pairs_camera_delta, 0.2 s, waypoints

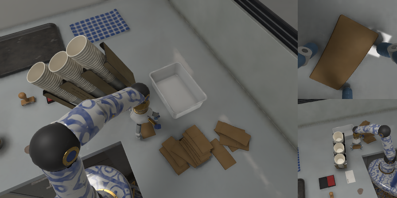R -27 113 883, 3 52 85, -96 24 -12, 95, tips 0 -56 147, 48 28 147, -48 28 147. Base. Camera 831, -3 -52 -86

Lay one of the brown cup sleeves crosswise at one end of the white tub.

position x=+0 y=+1 z=+2 grip=+1 thumb thumb_x=+0 thumb_y=+0 thumb_z=+0 index index_x=+0 index_y=+0 index_z=+0 middle middle_x=+0 middle_y=+0 middle_z=+0 | base forward=+0 left=+0 turn_left=+0.0
